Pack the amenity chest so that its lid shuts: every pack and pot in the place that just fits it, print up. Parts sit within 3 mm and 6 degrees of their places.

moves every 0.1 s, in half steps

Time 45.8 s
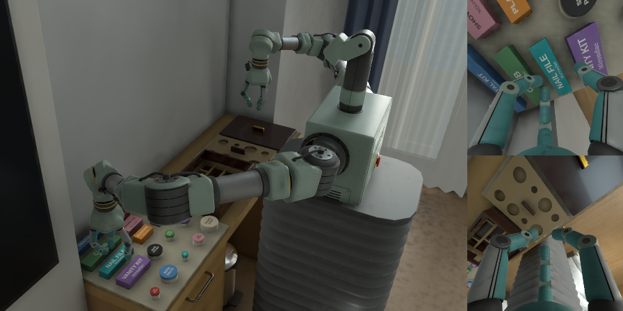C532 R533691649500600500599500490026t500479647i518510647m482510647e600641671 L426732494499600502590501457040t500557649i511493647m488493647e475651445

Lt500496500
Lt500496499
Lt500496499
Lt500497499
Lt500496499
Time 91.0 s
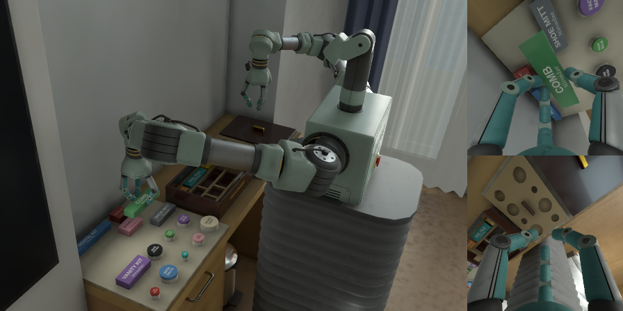C532 R533691649500600500599500490026t500479647i518510647m482510647e600641671 L441718540496600500590504456029t500542647i511494647m490494647e469634478

L592494617504500503500
L592496617
L592498616502500504500
L593500615
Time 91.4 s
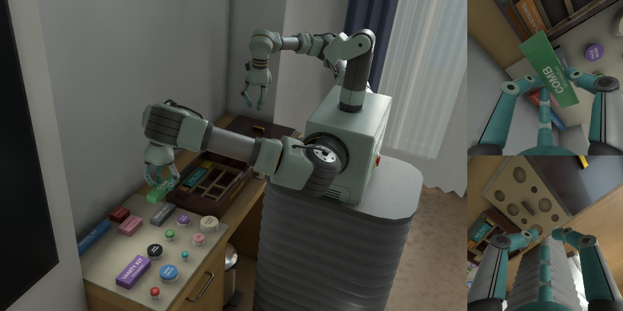C532 R533691649500600500599500490026t500479647i518510647m482510647e600641671 L454718558495600501590505456029t500542647i511494647m490494647e470632493

L593502615502500504500
L593504615
L591508614504500503500
L591512614504500503500
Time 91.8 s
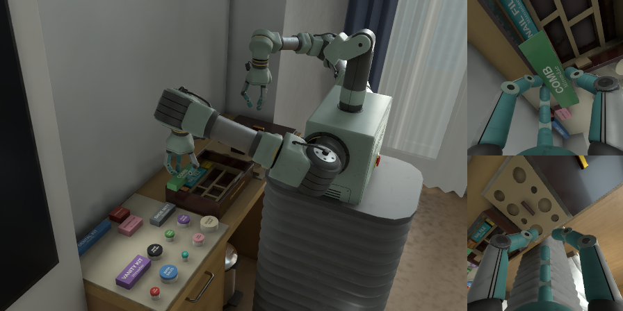C532 R533691649500600500599500490026t500479647i518510647m482510647e600641671 L468719576493600502590507456029t500542647i511494647m490494647e474630511

L591516614504500503500
L590522612504500503500
L586530605502500504500
L577538594
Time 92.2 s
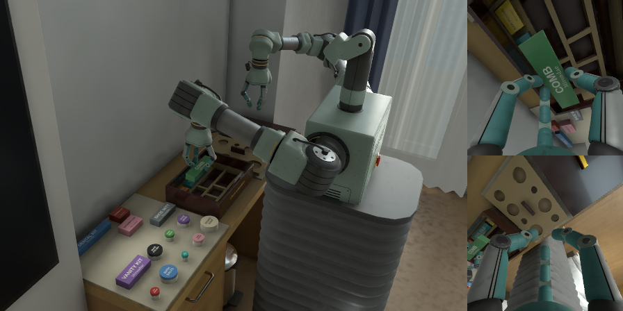C532 R533691649500600500599500490026t500479647i518510647m482510647e600641671 L482722594492600503590509457029t500542647i511494647m490494647e481633528

L559546571502500504500
L541552549
L524546526
L512536512
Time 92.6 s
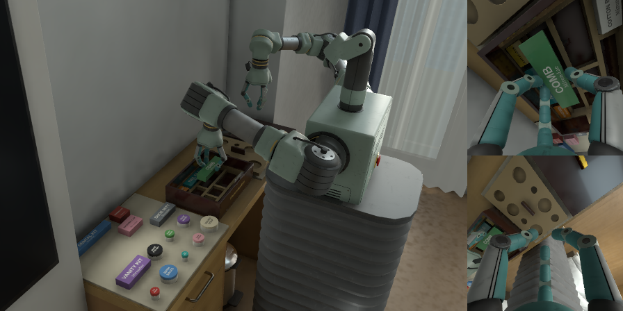C532 R533691649500600500599500490026t500479647i518510647m482510647e599641671 L489730604490599503590510457029t500542647i511494647m490494647e487639539

L505520502
hold
hold
hold
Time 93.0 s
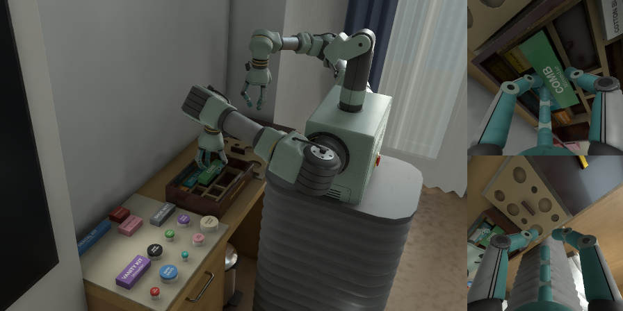C532 R533691649500600500599500490026t500479647i518510647m482510647e600641671 L490733604490599503590510457029t500542647i511494647m490494647e487642540

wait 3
L500496496
hold
L500496496
hold
hold
L503504496502500499500
L505508497504500500500
